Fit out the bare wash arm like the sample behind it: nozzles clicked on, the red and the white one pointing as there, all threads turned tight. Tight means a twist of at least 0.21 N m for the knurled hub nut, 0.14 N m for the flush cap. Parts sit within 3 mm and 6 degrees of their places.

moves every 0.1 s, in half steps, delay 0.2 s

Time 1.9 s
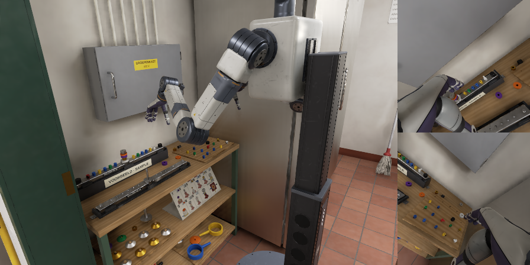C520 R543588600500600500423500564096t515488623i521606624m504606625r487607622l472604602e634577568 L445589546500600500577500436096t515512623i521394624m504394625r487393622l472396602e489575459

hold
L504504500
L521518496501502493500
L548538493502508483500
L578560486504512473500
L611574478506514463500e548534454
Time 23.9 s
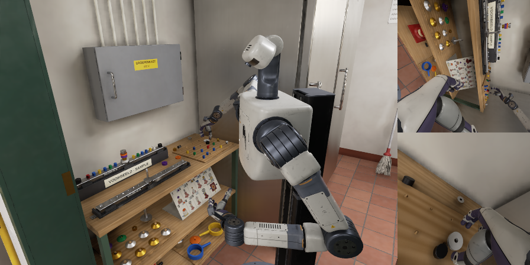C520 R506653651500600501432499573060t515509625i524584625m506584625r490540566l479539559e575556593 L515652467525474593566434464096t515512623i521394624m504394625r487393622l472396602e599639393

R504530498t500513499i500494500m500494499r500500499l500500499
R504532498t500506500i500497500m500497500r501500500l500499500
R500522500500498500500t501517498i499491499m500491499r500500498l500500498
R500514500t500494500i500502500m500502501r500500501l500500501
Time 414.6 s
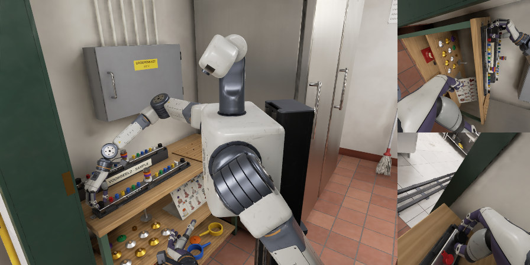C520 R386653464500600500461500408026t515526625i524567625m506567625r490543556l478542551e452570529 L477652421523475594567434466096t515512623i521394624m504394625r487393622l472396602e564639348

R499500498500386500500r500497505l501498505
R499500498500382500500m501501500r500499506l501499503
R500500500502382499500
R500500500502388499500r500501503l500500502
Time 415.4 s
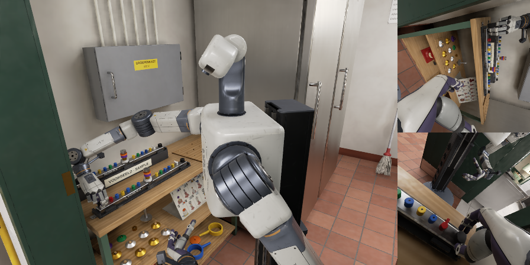C520 R386653464500600499582499442027t515526624i524568625m506568625r490541565l478539557e434579503 L477652421523474594567434466096t515512623i521394624m504394625r487393622l472396602e564639348

R500500500l500500502
R499500498502502499500t500505500i500496500m500495500
R500500500502504499500
R500500500500510500500t500505500m500495500
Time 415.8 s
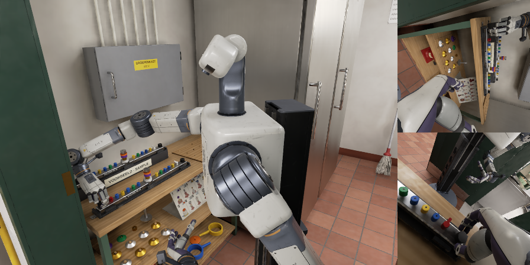C520 R386653464500600500582500443027t515526624i524567625m507568625r490540566l478539559e434579502 L477652421523474594567434466096t515512623i521394624m504394625r487393622l472396602e564639348

R500500500500518500500t500501500i500501500m500499500
R501502502500540500500t500507498i500498500m500497499l501500500e516492535
R501502502500574500500t501514496i499494499m499494498r500500497l501500498
R501500502500600500500t502518494i499492497m499492496
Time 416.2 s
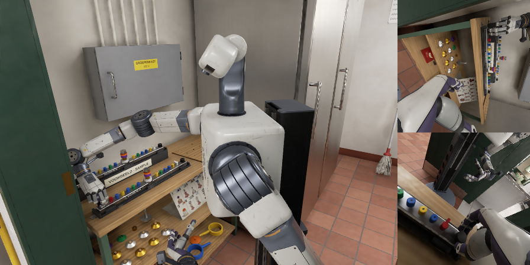C520 R386653464500600500576500435022t515528625i524566625m507565626r490540566l478539559e435578506 L477652421523474594567434466096t515512623i521394624m504394625r487393622l472396602e564639348

R501500502498610501500t503517495i499493498r500500497l501500497
R502500499498614501500t504517495i499492498m500492497r500500497
R502498499500612500500r500500497l500500498
R502498499500602500500i498491498r500500497l500500498
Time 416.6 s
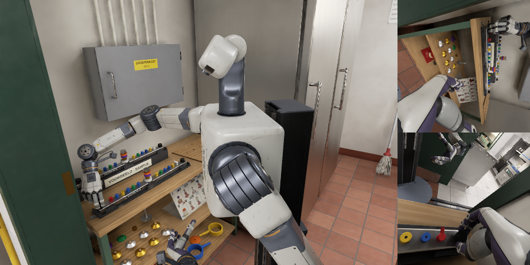C520 R386653465500600500517500402018t514531624i524564625m506563625r490540563l479540556e447575523 L477652421523475594567434466096t515512623i521394624m504394625r487393622l472396602e564639348

R502498499499578503500e526452527 Le500498500
R501498497499560503500r500501497l500501498
R501500497498552501500
R501500497500548500500l500501498e483426475
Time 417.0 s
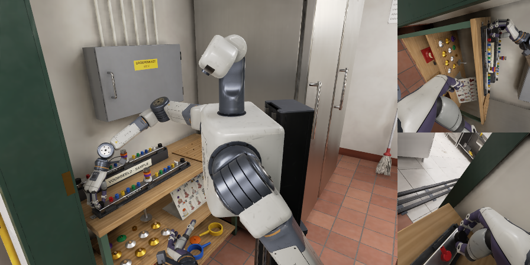C520 R386653465500600500455500411018t514530624i524564625m506563625r490540559l479540554e453566530 L477652421523474594567434466096t515512623i521394624m504394625r487393622l472396602e564639348

R500498500500534500500
Rr499501499l500501498
hold
hold
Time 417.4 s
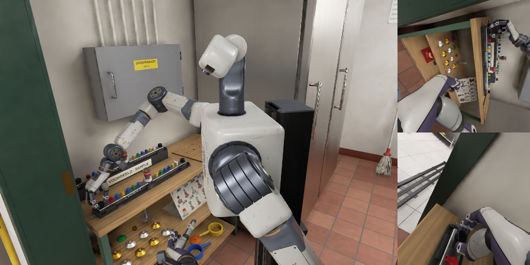C520 R386653465500600499431500427018t514530624i524564625m506563625r490541557l479541552e450556527 L477652421523474594567434466096t515512623i521394624m504394625r487393622l472396602e564639348

R499498498501494502500t502511497i499495498m500496498
R499498498501486502500t500502500i500499500m500499500l500500501
R499500498502468499500t500498500i500502500m500502500
R499500498502452499500t500497500i500504500m500504500
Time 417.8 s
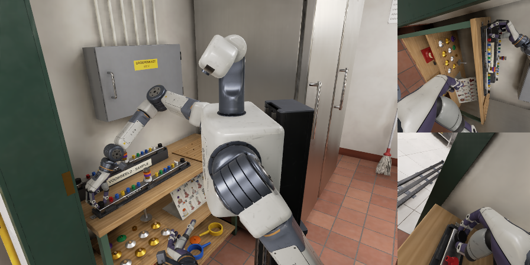C520 R386653464500600500433500426019t515529624i524564625m506563625r490541557l478542551e451558528 L477652421523474594567434466096t515512623i521394624m504394625r487393622l472396602e564639348

R500500500500444500500
R500500500498438501500r501500500
R500500500500420500500m500501500
R500500500500400500500m500501500r500500502l500500501
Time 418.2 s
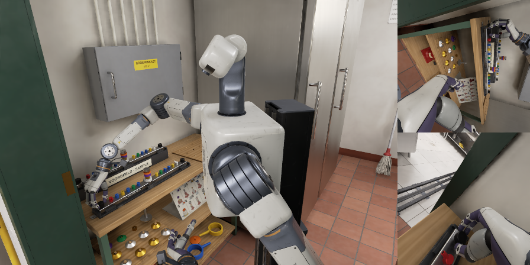C520 R386653464500600500461500408026t515526625i524568625m506566625r490541557l478542552e452570529 L477652421523475594567434466096t515512623i521394624m504394625r487393622l472396602e564639348

R500500500500388500500l501498505
R500502500500384500500r500499506l500499504
R499502498502382499500r500499504
R501500497502388499500l500500502
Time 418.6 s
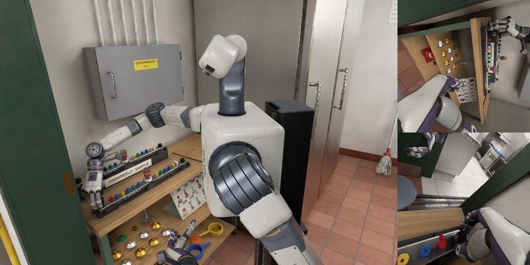C520 R386653465499600500530500405027t515526625i524568625m506568625r490541559l478540555e442577517 L477652421523475594567434466096t515512623i521394624m504394625r487393622l472396602e564639348

R500500500502424499500r500500502
R499500503502468499500r500500502
R500500504r500500502l501500501
Rr500500502
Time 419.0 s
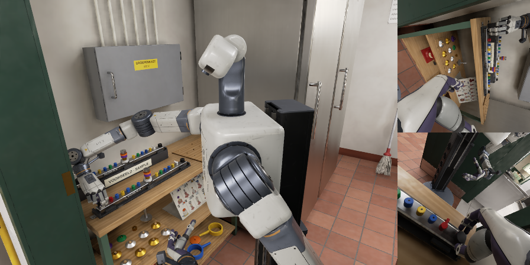C520 R386653464500600499581499442027t515526625i524568625m506568625r490540563l478540557e434579503 L477652421523474594567434466096t515512623i521394624m504394625r487393622l472396602e564639348

Rr500500502l500500501
hold
Rt500505500i500495500m500496500l500499501
Rt500506500l501499501
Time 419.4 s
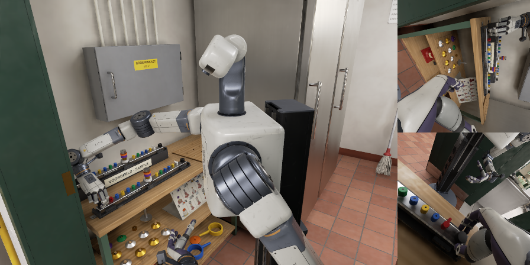C520 R386653464500600499582499443027t515526625i524568625m506568625r490540566l478540558e434579503 L477652421523474594567434466096t515512623i521394624m504394625r487393622l472396602e564639348

R500500500500504500500i500495500m500496500
R500500500500514500500t500503499i500499500m500499500
R500500500500526500500t501509497i499496498m500497498r500500498l500500499
R500502500500558500500t502516495i499493497m500494497r500500497l500500497e523488549
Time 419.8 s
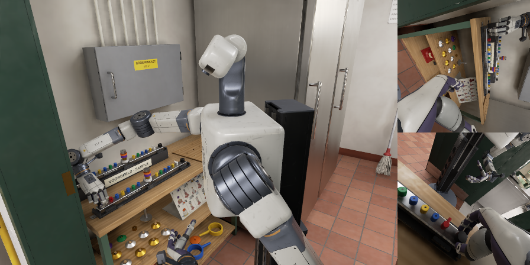C520 R386653464500600500581500441021t515528625i524565626m506565625r490540566l479539559e434579503 L477652421523474594567434466096t515512623i521394624m504394625r487393622l472396602e564639348

R500502500500590500500t503518495i498492498m500492497
R501498502500608500500r500500497l501501497
R503498501500612500500t502516495i498492498r500500497
R502500499500610500500r500500497l501501498
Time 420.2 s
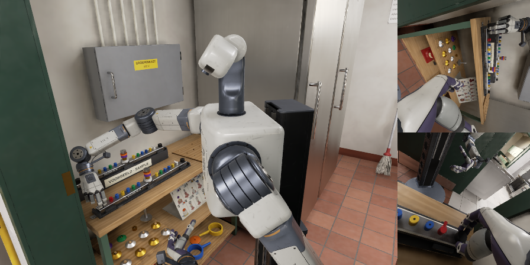C520 R386653464500600500545500411018t514530624i524564625m506564624r490540563l479539557e442576517 L477652421523474594567434466096t515512623i521394624m504394625r487393622l472396602e564639348

R502500499499608503500t503516495r500500497l500500498
R500498500499590503500
R499500498498566501500r500501497l500500498
R499500498500554500500
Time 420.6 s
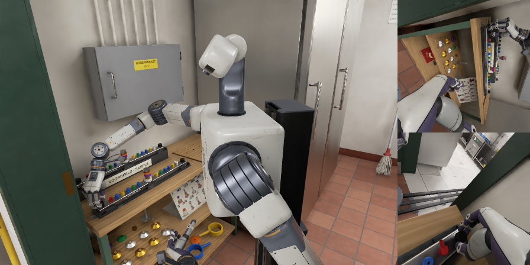C520 R386653465500600500470500405018t514530624i524564625m506564625r490540560l479540554e452570530 L477652421523474594567434466096t515512623i521394624m504394625r487393622l472396602e564639348

R499500498500550500500e486430482
R499498498500542500500r499501499l500501499
R500498500500524500500
hold
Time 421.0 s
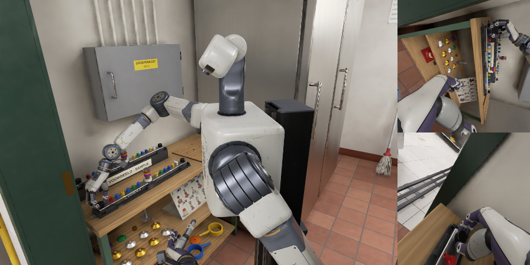C520 R386653464500600499436500423018t514530624i524564625m506564625r491541557l479540552e451557527 L477652421523475594567434466096t515512623i521394624m504394625r487393622l472396602e564639348

Rr500501499l500501499
hold
Rt503514496i499493498m500495498
R499498498502496499500t501506498i500497499m500498499
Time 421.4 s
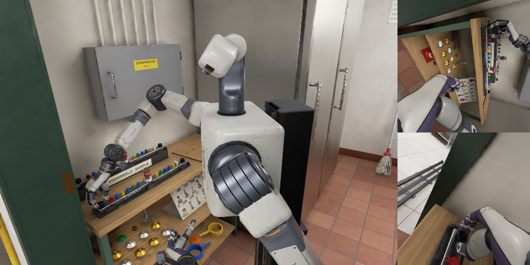C520 R386653465500600499431499427018t514530624i524564625m506564625r490542556l478542551e450555526 L477652421523474594567434466096t515512623i521394624m504394625r487393622l472396602e564639348

R499498498502490499500t500499500i500501500m500501500r500499501l500499501
R499500498500474500500t500498500i500503500m500503500
R500500500500456500500t500498500i500504500m500503500
R499500503500444500500i500502500
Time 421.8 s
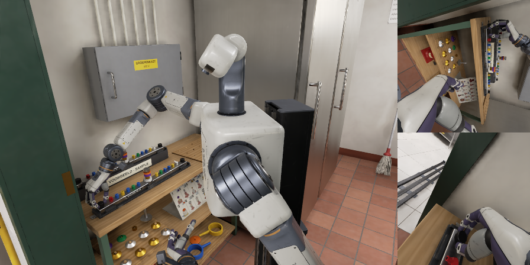C520 R386653464500600500435500424022t514528624i524564625m506564625r490542557l478542551e451560528 L477652421523474594567434466096t515512623i521394624m504394625r487393622l472396602e564639348

R498500501500438500500
R500502500500424500500t500499500r500500501
R501500497500404500500i500501500m500501500r500500502l501498503
R499500498498390501500r500499506
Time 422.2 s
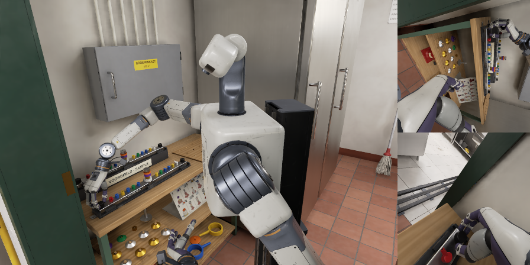C520 R386653465500600501471501404025t514526624i524567625m506567625r490541557l478541552e451571528 L477652421523475594567434466096t515512623i521394624m504394625r487393622l472396602e564639348

R500500500500384500500t501500500l501499505
R500502500500382500500r500500503l500500504
R500500500502384499500r500500502l500500503
R500500500502416499500r500500502
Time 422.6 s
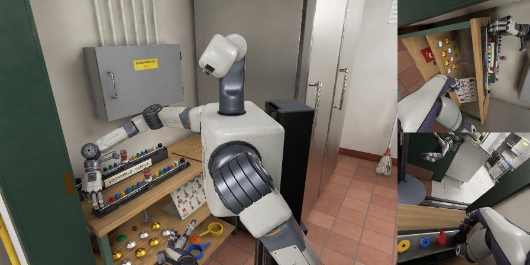C520 R386653464500600499555499416027t515526624i524568625m506568625r490540563l479539557e439578512 L477652421523474594567434466096t515512623i521394624m504394625r487393622l472396602e564639348

R500498500502460499500r500500502l500500502
Rr500500502
R500500504503498501500
Rl501500500
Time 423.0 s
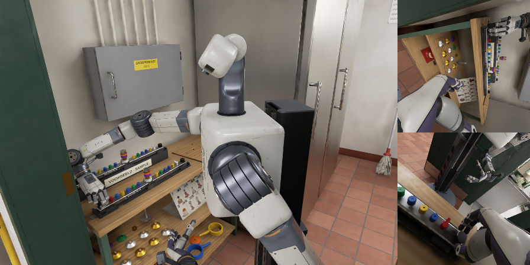C520 R386653464500600499582499443027t515526624i524568625m506568625r490540565l478539559e434579502 L477652421523474594567434466096t515512623i521394624m504394625r487393622l472396602e564639348

Rt500505500i500496500m500496500
R499500498500504500500
R500500500500508500500t500505500i500496500m500496500
R500500500500516500500t500499500i499500500m500496500
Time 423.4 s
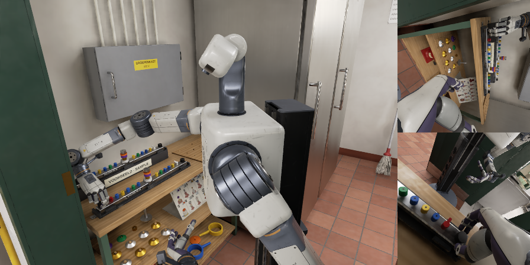C520 R386653464500600500582500443023t515528624i524566625m506566625r490540566l479539560e434579503 L477652421523474594567434466096t515512623i521394624m504394625r487393622l472396602e564639348

R500500500500534500500t500506498i499498499m500499499
R500502500500568500500t501513496i499495498m500496498r500500497l500500498e532490560
R501502502500596500500t502516496i499494499m500495498
R501500502500610500500t502513497m500496499r500500497l501500497
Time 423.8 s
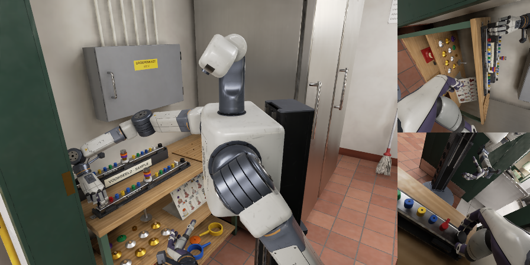C520 R386653464500600500570500429021t515528624i523565625m506564625r490540566l479539559e437578509 L477652421523474594567434466096t515512623i521394624m504394625r487393622l472396602e564639348

R502498499498612501500t503513496i499493498m500495498r500500497
R502500499498610501500t503515496i499492498m500494498r500500497l501500498
R502500499498604501500t503516495m500493497r500500497l500500498
R502498499501582502500r500500497l500500498e527454531
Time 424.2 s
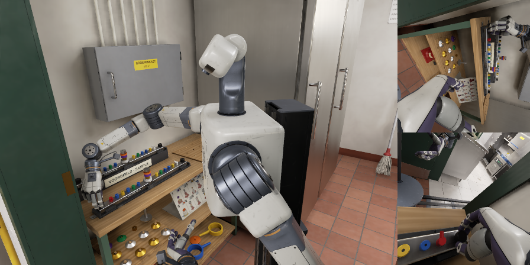C520 R386653465500600500501500400019t514530624i524564625m506564625r490540562l479539556e449574526 L477652421523475594567434466096t515512623i521394624m504394625r487393622l472396602e564639348

R501498497501562502500l500500498
R499500498500552500500t504516495r500501497l500501498
R500500496500548500500e484428479
R501498497501536502500
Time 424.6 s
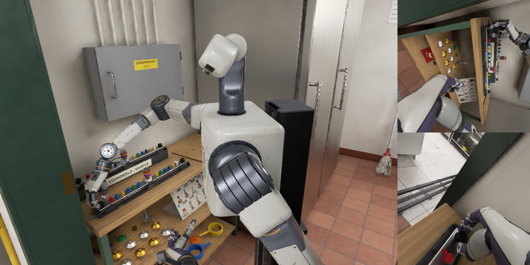C520 R386653465500600500448500415019t514530624i524564625m506563624r491540559l479539554e453565530 L477652421523474594567434466096t515512623i521394624m504394625r487393622l472396602e564639348

R499498498501518502500r499501499l500501499
R499498498
hold
Rm500495498r500502499l500501499
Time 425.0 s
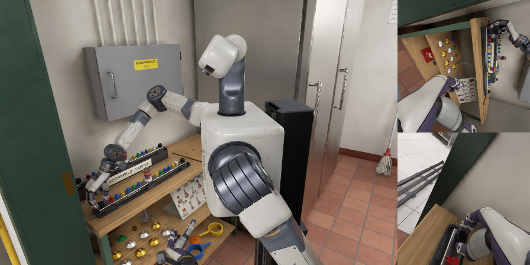C520 R386653464500600499431499428019t514530624i524564625m506563624r490541557l479541552e450555527 L477652421523474594567434466096t515512623i521394624m504394625r487393622l472396602e564639348

Rt503513497i499495499m500496499r500501499
R499498498502494499500t501504499i500498499m500499499r500499500
R499498498502486499500t500499500i500501500m500501500r500499501l500499501
R499500498503468501500t500497500i500503500m500503500
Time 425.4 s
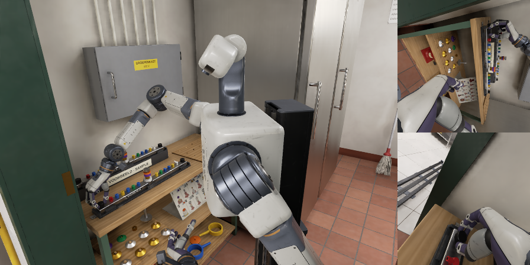C520 R386653464500600499431499428019t514529624i524564625m506563625r490542556l478542551e451556527 L477652421523474594567434466096t515512623i521394624m504394625r487393622l472396602e564639348

R500500500503450501500i500503500
R499500503500442500500
R498500501499438498500
R500500500500420500500i500501500r500499502l501500501
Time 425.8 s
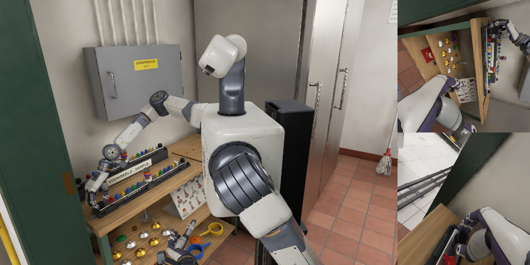C520 R386653464500600501452501413025t514526624i524567625m506566625r490542557l478541552e452567530 L477652421523475594567434466096t515512623i521394624m504394625r487393622l472396602e564639348

R499500498500400500500t501500500m500501500r500500503l501498503
R499500498498388501500r500499503l501498503
R499502498500382500500r500501504l501498503
R500502500500382500500m500501501r500499505l501499503
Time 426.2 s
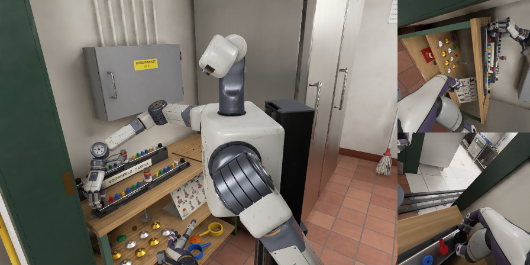C520 R386653464500600500510500400026t514526624i524568625m506567625r490541559l478540554e445576521 L477652421523475594567434466096t515512623i521394624m504394625r487393622l472396602e564639348

R500500500502388499500l500500502
R500498500502424499500r500499503l500500502
Rr500500502
R499500503503492501500l500500502
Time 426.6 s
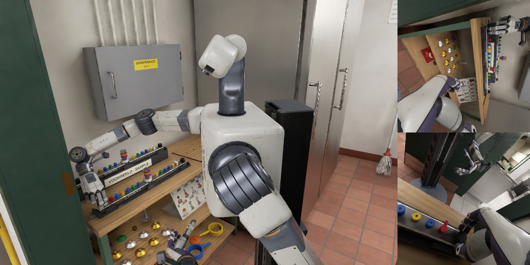C520 R386653464500600499578499437027t515526624i524568625m506568626r490540564l479539557e434579503 L477652421523474594567434466096t515512623i521394624m504394625r487393622l472396602e564639348

hold
hold
R500500500502504499500t500505500i500495500m500494500
R500500500500508500500
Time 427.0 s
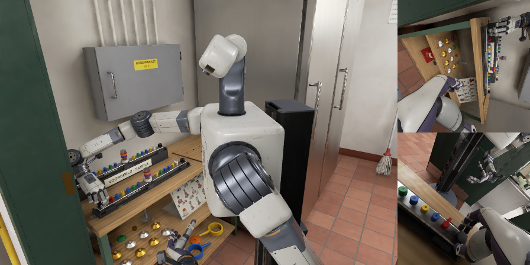C520 R386653464500600499582500443027t515526624i524568625m506568626r490540566l478539559e434579502 L477652421523474594567434466096t515512623i521394624m504394625r487393622l472396602e564639348

R501500502500514500500t500505500i500495500m500494500
R501500502500528500500t500503499i499499500m500498499e510492524
R500502500501560502500t501510497i499496498m500495497r500500498l501501499
R500502500501592502500t503516495i498494498m500492496r500500497l501500497
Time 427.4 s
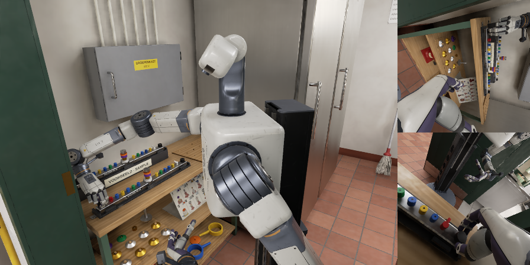C520 R386653464500600500578500437021t514528625i524564626m506564626r490540566l478539559e435578505 L477652421523474594567434466096t515512623i521394624m504394625r487393622l472396602e564639348

R501500502500608500500t503518495i499492498m500492497l501500497
R501498502498612501500r500500497l501500497
R500498500498610501500i499492498r500500497l501501497
R502498499498608501500m499492497r500500497e548458556
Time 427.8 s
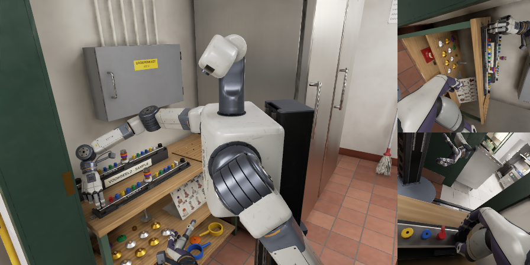C520 R386653464500600501525501403019t514530624i524564625m506564625r490540563l479539557e445575522 L477652421523475594567434466096t515512623i521394624m504394625r487393622l472396602e564639348

R502500499498586501500r500500497l500500498
R502498499498564501500r500500497l500500498
R499498498500552500500
R499500498500550500500
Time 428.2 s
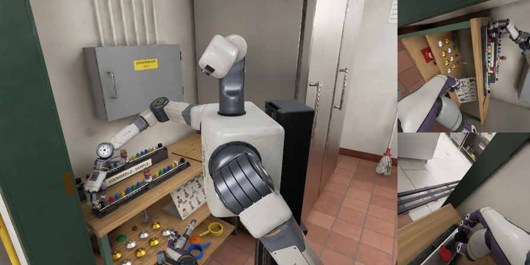C520 R386653465500600500458500409018t514530624i524564625m506563625r491540559l479540554e453567530 L477652421523474594567434466096t515512623i521394624m504394625r487393622l472396602e564639348

R501498497501542502500r499501499l500501499e481426472
Re482446474
R499498498500506500500
Rt504517495r500501499l500501499
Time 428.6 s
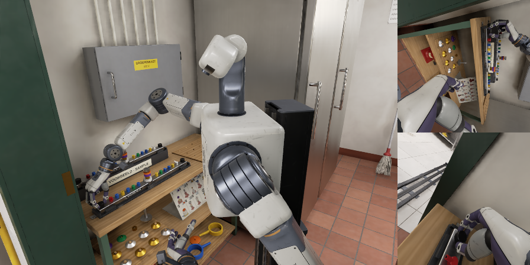C520 R386653464500600500432499427018t514530624i524563625m505563625r490540558l479540552e450555526 L477652421523474594567434466096t515512623i521394624m504394625r487393622l472396602e564639348

hold
R499498498502500499500t504514496i498494498m500494498
R499498498502496499500t501506498i499497499m500497499
R499498498502490499500t500499500i500501500m500501500r500499501l500499501
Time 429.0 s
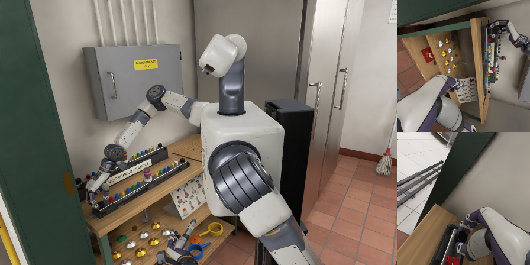C520 R386653464500600499431499428018t514530624i524563625m505563625r490541557l478541551e450555526 L477652421523475594567434466096t515512623i521394624m504394625r487393622l472396602e564639348

R500500500500472500500t500498500i501503500m500503500
R500500500500454500500t500497500i500504500m500504500
R501500502500444500500i500503500
R500500500500440500500m500502500
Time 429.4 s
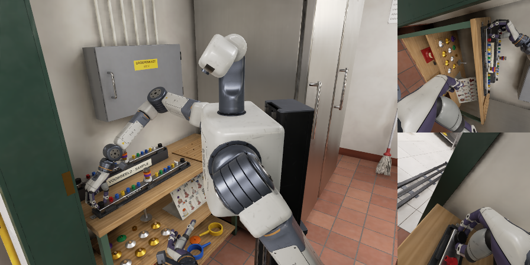C520 R386653464500600500442500419023t514526624i524565625m505565625r490540557l478541552e452564530 L477652421523474594567434466096t515512623i521394624m504394625r487393622l472396602e564639348

R500500500500424500500r500500502l501500502
R500500500500404500500t501500500l500500503
R499500498500390500500m501501500r500501504l500499503
R499502498500384500500r500499504l501498503
